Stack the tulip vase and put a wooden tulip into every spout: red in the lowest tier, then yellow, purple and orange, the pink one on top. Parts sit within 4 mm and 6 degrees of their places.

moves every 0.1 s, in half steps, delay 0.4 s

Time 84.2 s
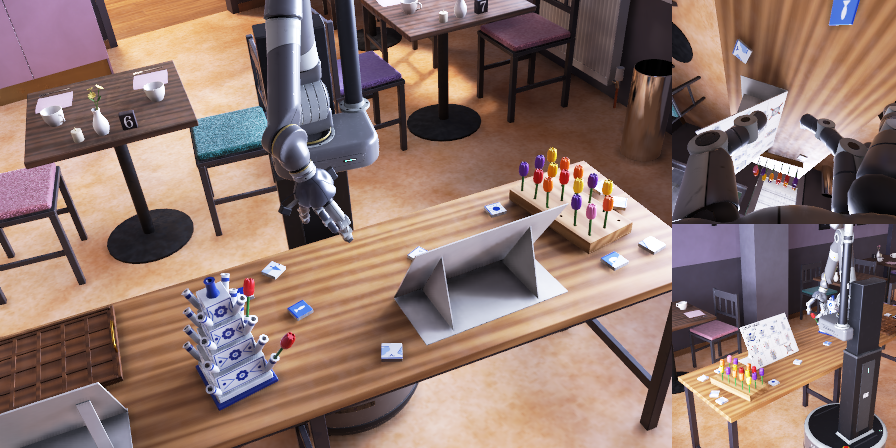C537 R477760583535594498447522582046t500464676i530625657m500533678r470622659e458616645

R597512544512472497500
R596514547510470498500
R594516549511470500500
R594516549511472500500
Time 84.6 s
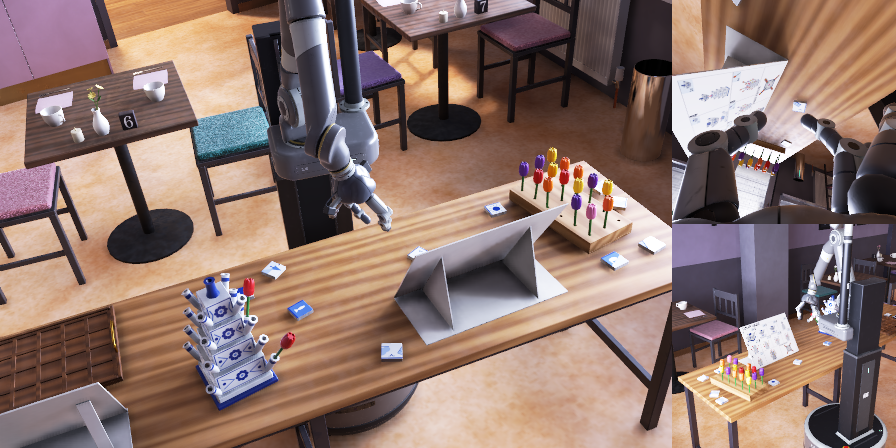C537 R496761591534593511432516571046t500464676i530625657m500533678r470622659e465617642

R594516549510472498500
R593516550508472499500
R592518553509474501500
R592518555509474501500
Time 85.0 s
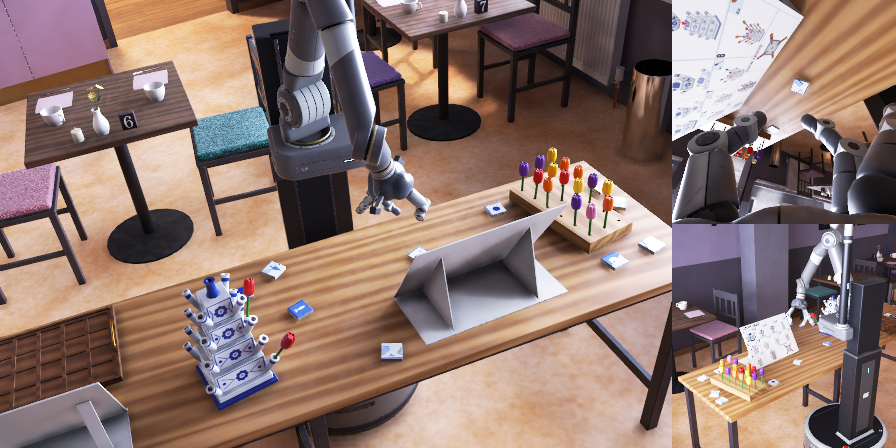C537 R520765603528592528416510553046t500464676i530625657m500533678r470622659e474621636

R591518557509474501500
R589518558509474501500
R589518558509476501500
R589518558508478499500
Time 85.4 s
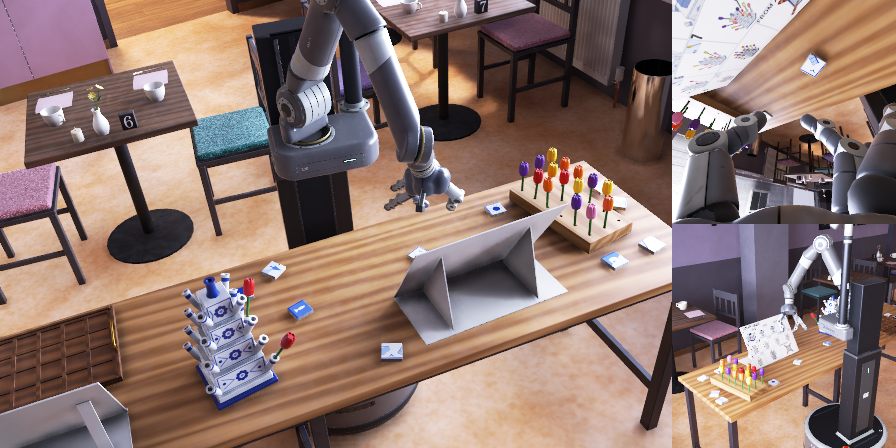C537 R541769615520589540406506535046t500464676i530625657m500533678r470622659e487626631

R588518561506480500500
R587516563507482501500
R586516566504488500500
R585516564
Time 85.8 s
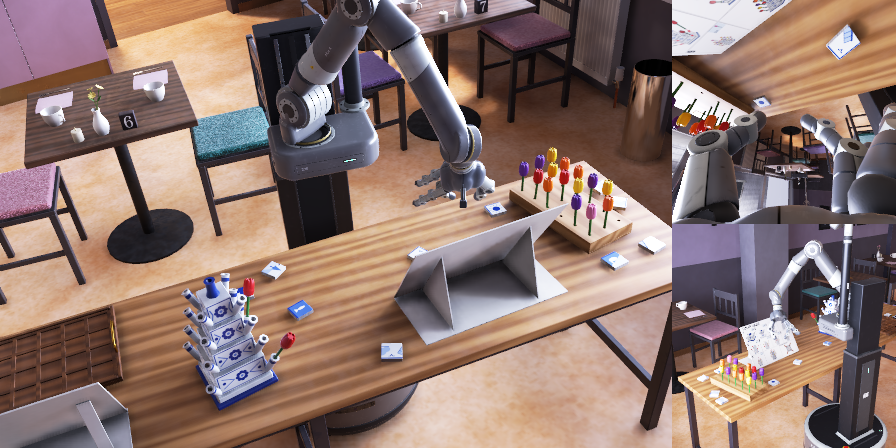C537 R560773628510587549401502516046t500464676i530625657m500533678r470622659e501634629

R584514565500500500500
R584514565
R584514567
R582512567
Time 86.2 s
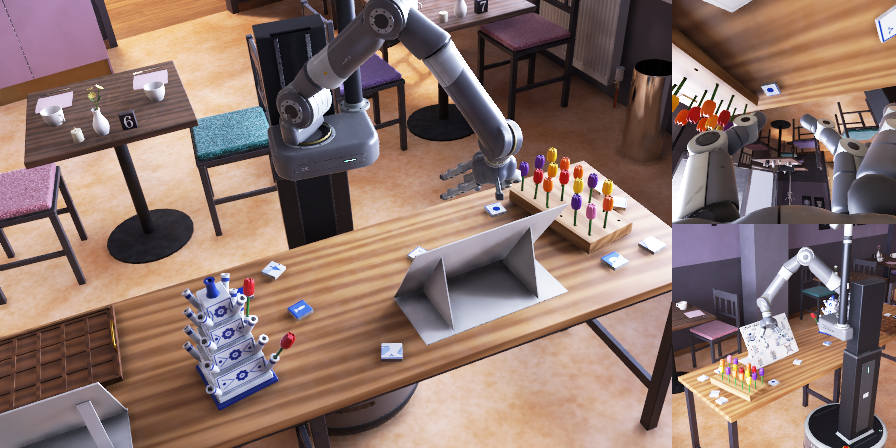C537 R577776640503585553400501505046t500464676i530625657m500533678r470622659e515643630

R582510567497502499500
R582510567
R578508567
R569508560
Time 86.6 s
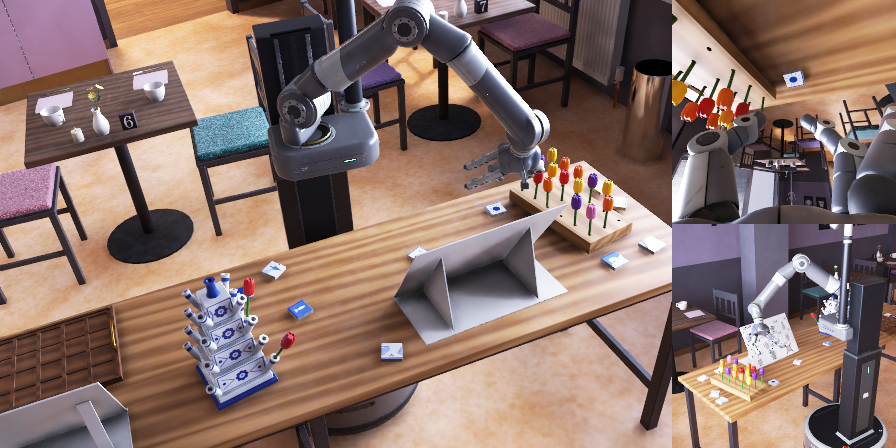C537 R598780657502585553400500504046t500464676i530625657m500533678r470622659e527652636

R547514539
R524518516
R507512501
hold
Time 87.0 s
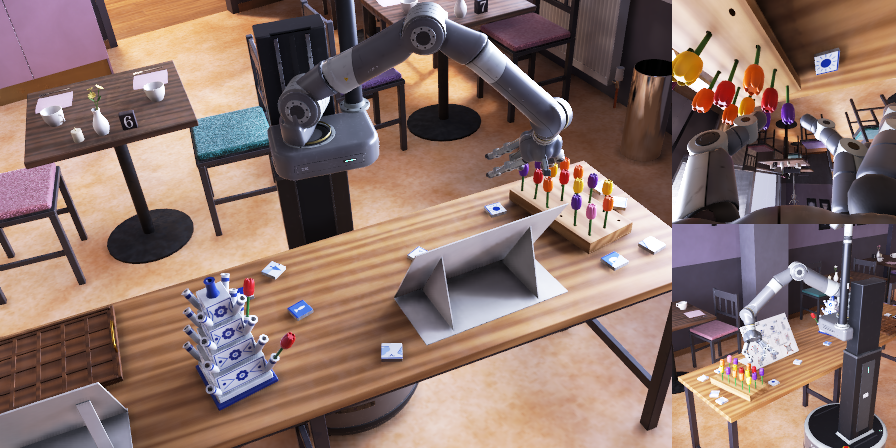C537 R614782670501585552400499504046t500464676i530625657m500533678r470622659e536661645

hold
hold
R497512499502500499500t500505500m500495500r500502498
R495526498m500494500
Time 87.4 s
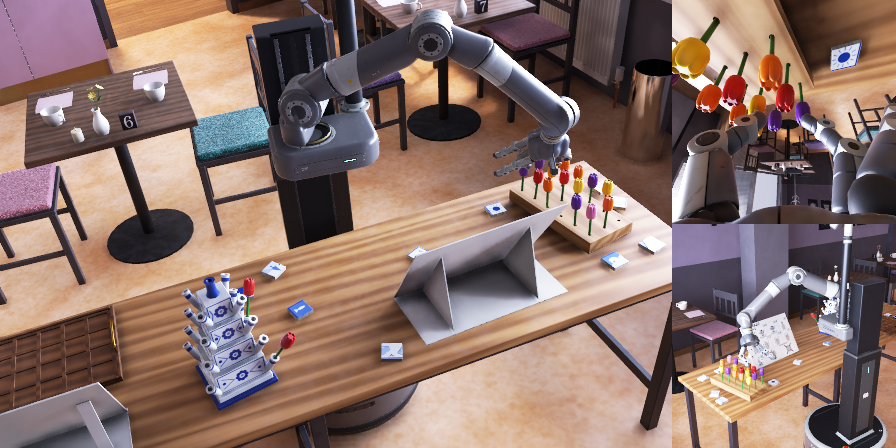C537 R621785675502585552400499505046t500464676i530625657m500533678r470622659e540667648

R496538495t500505500
R499540498t500505500m500494500r500503497
R498532501t500505500m500494500
R500518500t500505500m500494500
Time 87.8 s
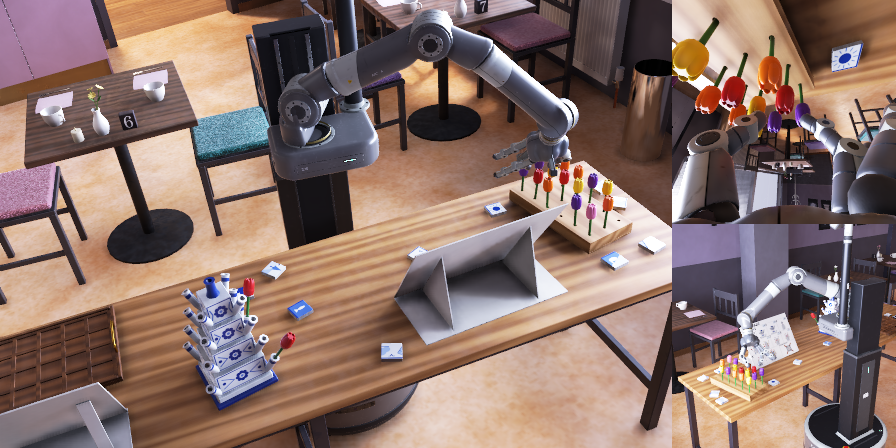C537 R620786675503585553400500505043t500466676i530625657m500531678r470622660e540667648

R499508498500500500500t500505500m500494500
Rt500505500m500494500
R500500500t500501500m500498499
Rt500504498i500497502m500492497r500503498
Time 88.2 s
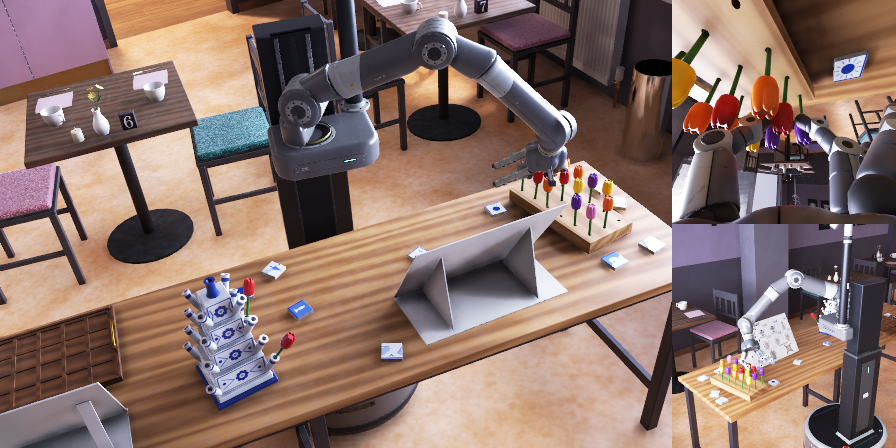C537 R620794675502585553400500505030t500471676i530625657m500524678r470621661e542672647

R500498500t500507497i500493506m500487495r500499501
R500490500t500510496i500493506m500485494r500494505
R500470500i500492506r500492506
R498450501i500492506m500485495r500491507
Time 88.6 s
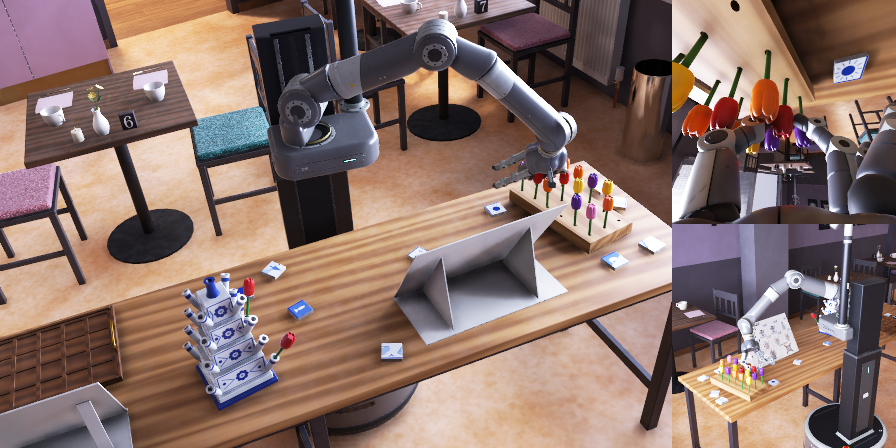C537 R620795675502585553400500505025t500474676i530625657m500522679r470621661e543673647

R497438499i500492506r500493505
R491440495i500492505r500492505
R467460479i500492505r500494504
R441480462i500492505r500494503
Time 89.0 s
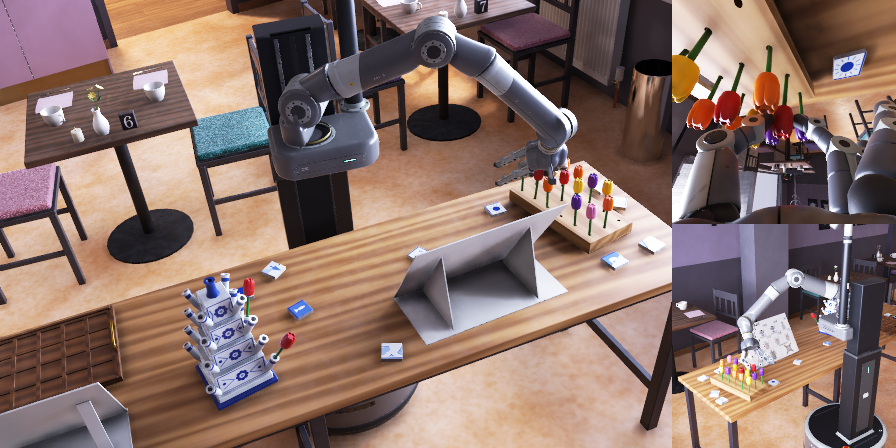C537 R620790675503585553400500505022t500475675i530616664m500520678r470615665e542671647

R421490446i500492505r500494503
R419490441i500492504
R448494463i500494503r500494503
R482498488
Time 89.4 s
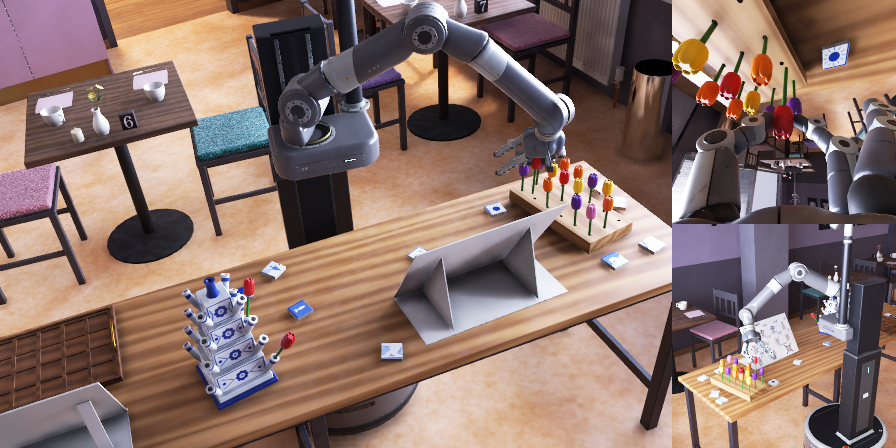C537 R615780672503585553400500505022t500475675i530606670m500521678r470607671e537662647

R501502502501498502500i500496502r500495502
R503500501
R493498494r500497501
R462494471
